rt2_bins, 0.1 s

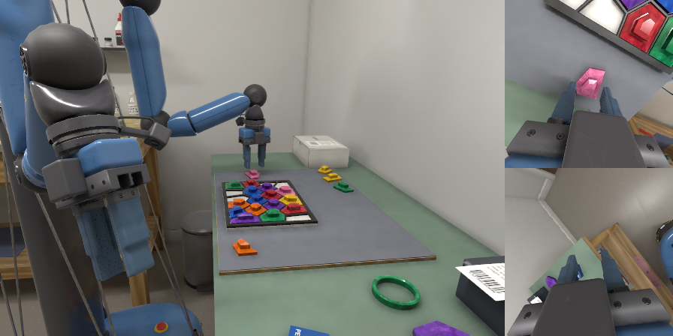R 358 -449 177, 34 -27 -90, -88 26 -41, 39. L 391 307 56, 0 0 -100, -85 -53 0, 41. Base. Camera 532 -714 377, -14 94 -31, 99 15 1

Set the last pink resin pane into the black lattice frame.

0 128 128 128 128 128 128 149 128 128 128 127 128 127 143 128 128 128
